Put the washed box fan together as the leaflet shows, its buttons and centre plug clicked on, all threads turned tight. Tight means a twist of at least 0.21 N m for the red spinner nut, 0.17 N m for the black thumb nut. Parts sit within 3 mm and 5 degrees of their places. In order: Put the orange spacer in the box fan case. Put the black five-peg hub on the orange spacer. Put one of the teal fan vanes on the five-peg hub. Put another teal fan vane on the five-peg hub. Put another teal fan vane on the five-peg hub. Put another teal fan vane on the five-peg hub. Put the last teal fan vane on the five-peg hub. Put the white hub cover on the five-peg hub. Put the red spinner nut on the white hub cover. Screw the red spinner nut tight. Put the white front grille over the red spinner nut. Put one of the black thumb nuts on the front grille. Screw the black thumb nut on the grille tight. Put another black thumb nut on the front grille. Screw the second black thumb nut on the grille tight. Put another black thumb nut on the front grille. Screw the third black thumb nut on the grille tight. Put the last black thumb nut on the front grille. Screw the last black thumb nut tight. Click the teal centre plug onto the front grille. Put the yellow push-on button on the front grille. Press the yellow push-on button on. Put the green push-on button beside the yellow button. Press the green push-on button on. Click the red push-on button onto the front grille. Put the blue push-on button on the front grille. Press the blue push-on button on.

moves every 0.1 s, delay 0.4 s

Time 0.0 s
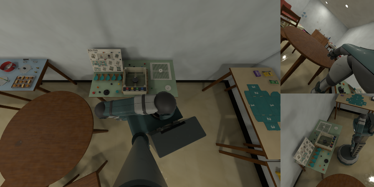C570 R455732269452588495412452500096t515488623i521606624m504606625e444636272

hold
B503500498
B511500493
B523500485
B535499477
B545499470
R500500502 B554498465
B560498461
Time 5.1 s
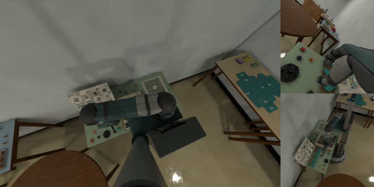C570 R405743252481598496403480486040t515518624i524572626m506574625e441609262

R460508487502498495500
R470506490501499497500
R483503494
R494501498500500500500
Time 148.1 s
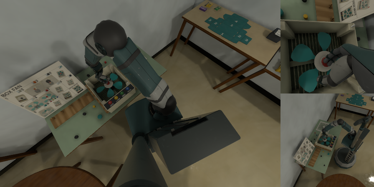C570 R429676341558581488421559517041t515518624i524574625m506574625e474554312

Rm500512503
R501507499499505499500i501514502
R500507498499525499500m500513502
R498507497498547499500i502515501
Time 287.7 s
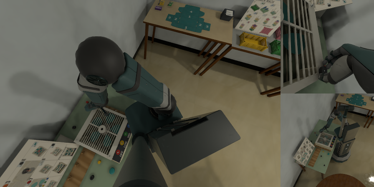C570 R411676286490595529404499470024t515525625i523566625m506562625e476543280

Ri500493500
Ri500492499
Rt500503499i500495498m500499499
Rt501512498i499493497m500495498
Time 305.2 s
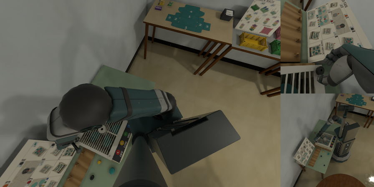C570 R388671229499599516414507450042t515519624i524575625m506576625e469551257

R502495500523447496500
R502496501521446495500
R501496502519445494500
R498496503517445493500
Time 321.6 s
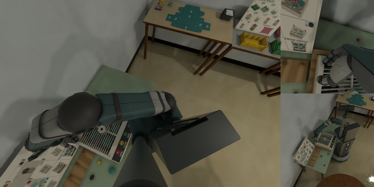C570 R390669225528580447462560570043t515518624i523575626m506576625e460561256

R495509502500558499500m501514502
R497500501500537500500
R499491501500511500500
R502491500500479500500i502513499m500509500
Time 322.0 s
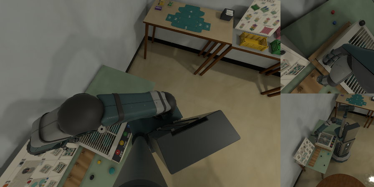C570 R386669225477580444530560574044t515518624i524576626m507577626e461559254

R503495498499454501500i500505499m499501499
R504498497499442501500i498489500m499490498
R505500498500439500500i497485500m499488498
R505500500500439500500i498487500
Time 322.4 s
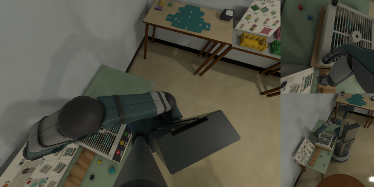C570 R385667226453580464564559549053t515518624i526586626m508586628e463559254

R505500501500439500500m500495499
R505500501500439500500m500498500
R505500502500439500500i500499500
R504500504500440500500
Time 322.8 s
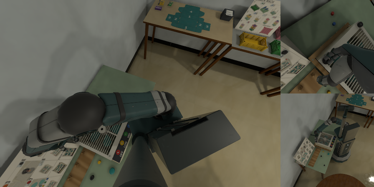C570 R388666224491580441513560579049t515518624i525583626m507581626e463558255

R503500505500440500500
R502500505500439500500
R502500505500439500500
R500500505500440500500
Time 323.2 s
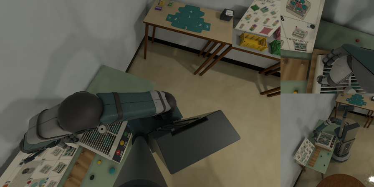C570 R392666225541580455447560560044t515518624i524577626m507576625e461560256

R499500505500440500500
R498500504500439500500
R497500504500439500500
R496500503500439500500
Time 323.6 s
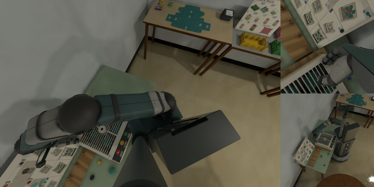C570 R394666229561580503421561497043t515518624i524576626m507576625e459563255

R496500503500439500500
R495500501500440500500
R495500500500440500500
R496500499500440500500
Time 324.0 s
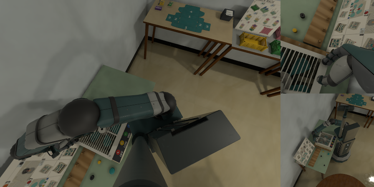C570 R392666233536580548452560436043t515518624i524576626m507576625e458565253

R496500498500439500500
R496500497500439500500
R497500496500439500500
R498500495500439500500
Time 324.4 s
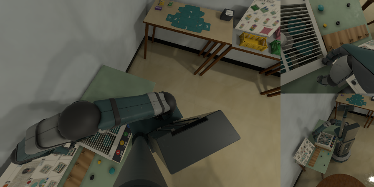C570 R388666234486580558519560422043t515518624i524576626m507576625e459564252

R499500495500444500500
R500500497500464500500
R500500499
R500500500500498500500
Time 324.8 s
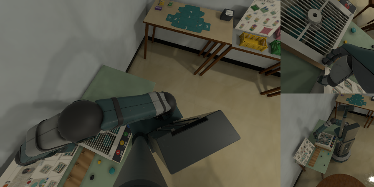C570 R384666231445580525572560466043t515518624i524576626m507576625e462561252

hold
R500501500
R500511500
R500520501500504500500
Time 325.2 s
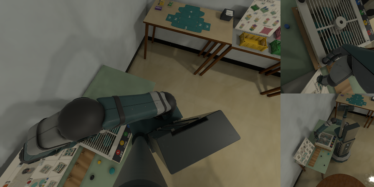C570 R384666228440580494579560508043t515518624i524576626m507576625e463559252

R501516503500525500500
R500508504500547500500
R499507505500558500500i500505501m500505502
R500506505500561500500i501507501m500506502
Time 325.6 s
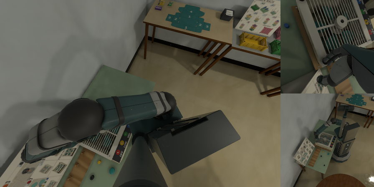C570 R384669228440580494579560508043t515518624i524576625m507576625e462560252

R501506505500562500500i501508501m500508502
R503506505500562500500i501509501
R504506504500562501500i501510501m501509503
R505507503500561500500i501511501m501510503
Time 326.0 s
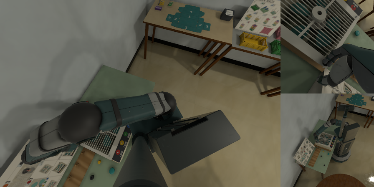C570 R385670231449580532568560457038t515518624i523571625m506571624e460563251

R505507501500561500500i501512501m501511503
R506507500500562499500i501513501m501511503
R506507499500561499500i502514501m501512503
R506507498500561499500i502514501m501513503
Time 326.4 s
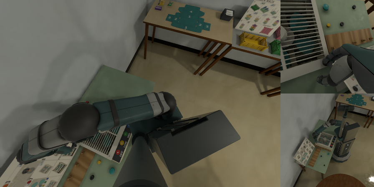C570 R388670233493580560509560421039t515518624i523571625m506572624e457567251

R505507497500561499500i502515501m501514503
R504507496500561498500i502516501
R503507495500561498500m501514503
R502508494500562498500i503516501m502515503
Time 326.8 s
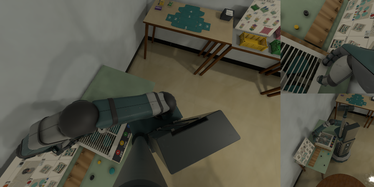C570 R391670232541580543444559442039t515518624i523572625m506572624e456567253

R500508494500562499500i503517501
R499508494500561499500m502515503
R498508494500561498500i503517501m502515504
R496509494500561498500i503517501m502515504
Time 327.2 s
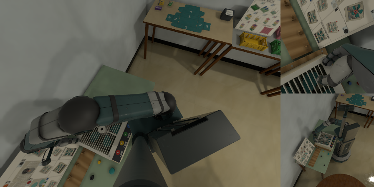C570 R393670228559580495420559506041t515518624i523573625m506574624e457565255

R495509496500561499500m502515503
R495510497500561499500i503517500
R494510498500561499500i503517500
R494510499500561499500
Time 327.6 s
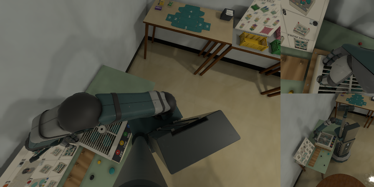C570 R391669225533580450455560566042t515518624i523575625m506575625e459561256

R495510501500561500500
R496509502500557500500
R497499502500536500500
R499490501500510500500
